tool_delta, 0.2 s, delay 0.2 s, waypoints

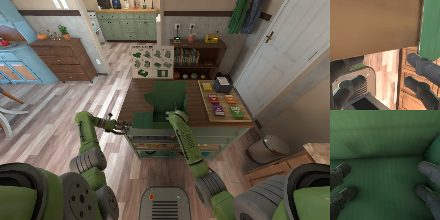R 71 646 492, 1 73 68, 100 0 -1, 88, tips 18 -52 147, 18 52 146, -18 52 146, -18 -52 147. L -280 693 398, 71 70 13, 70 -71 -1, 55, tips 18 36 146, 18 -36 146, -18 -35 147, -18 36 146. Base. Head 0 50. Camera 1575, 0 77 64, 100 0 0

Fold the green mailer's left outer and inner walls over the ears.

R490503507500498499500t500500500i500500500m500499500r500500501 L496504522500500500499t500500500i500500500m500500500r500500500 B500500500 E500500
